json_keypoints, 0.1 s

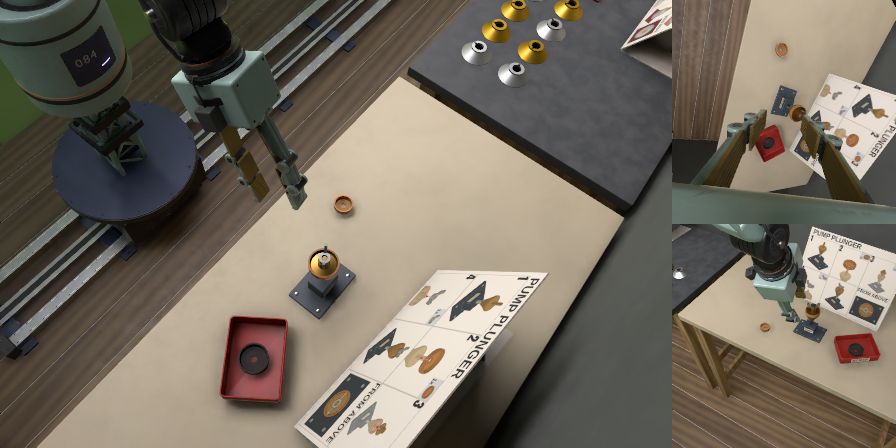R 836 -88 1094, 44 -5 -90, 88 21 42, 70. Camera 1167 -403 1896, -24 37 -90, 78 62 5
{"arm": {"points": [783.2, -82.2, 1201.3, 796.9, -97.2, 1074.8, 875.8, -78.4, 1112.8]}}

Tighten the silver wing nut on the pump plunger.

{"arm": {"points": [772.7, -81.8, 1203.7, 787.7, -96.6, 1077.4, 866.2, -77.8, 1116.2]}}
